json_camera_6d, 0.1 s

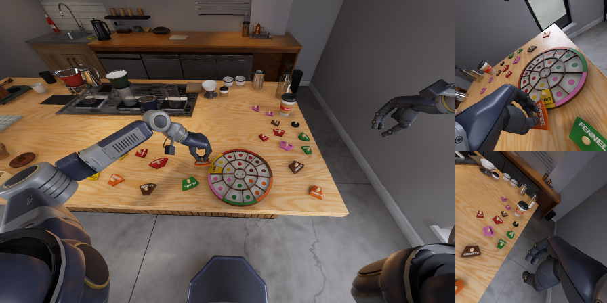R 477 -69 467, 0 65 76, 3 -76 65, 20, tips 15 29 124, 24 64 125, 6 64 125, -10 40 66, -21 39 60. L -110 27 642, -1 65 76, -97 19 -17, 5, tips 15 -37 125, 24 -56 126, 6 -58 125, -10 -41 65, -22 -39 58. Base. Camera 1532, 0 -65 -76
{"right": {"position": [0.477, -0.069, 0.467], "rotation": [-0.999, -0.025, 0.022, 0.033, -0.759, 0.651], "gripper": 0.020, "thumb": [0.015, 0.029, 0.124], "index": [0.024, 0.064, 0.125], "middle": [0.006, 0.064, 0.125], "ring": [-0.010, 0.040, 0.066], "little": [-0.021, 0.039, 0.060]}, "left": {"position": [-0.110, 0.027, 0.642], "rotation": [0.259, 0.735, -0.626, -0.966, 0.193, -0.172], "gripper": 0.005, "thumb": [0.015, -0.037, 0.125], "index": [0.024, -0.056, 0.126], "middle": [0.006, -0.058, 0.125], "ring": [-0.010, -0.041, 0.065], "little": [-0.022, -0.039, 0.058]}, "base": [0.000, 0.000, 0.000]}

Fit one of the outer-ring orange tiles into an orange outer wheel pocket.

{"right": {"position": [0.477, -0.070, 0.468], "rotation": [-0.999, -0.025, 0.022, 0.033, -0.759, 0.650], "gripper": 0.020, "thumb": [0.015, 0.029, 0.124], "index": [0.024, 0.064, 0.125], "middle": [0.006, 0.064, 0.125], "ring": [-0.010, 0.041, 0.066], "little": [-0.021, 0.039, 0.060]}, "left": {"position": [-0.060, 0.039, 0.631], "rotation": [0.446, 0.679, -0.583, -0.895, 0.340, -0.288], "gripper": 0.001, "thumb": [0.015, -0.039, 0.125], "index": [0.024, -0.055, 0.125], "middle": [0.006, -0.057, 0.125], "ring": [-0.010, -0.041, 0.065], "little": [-0.021, -0.039, 0.058]}, "base": [0.000, 0.000, 0.000]}
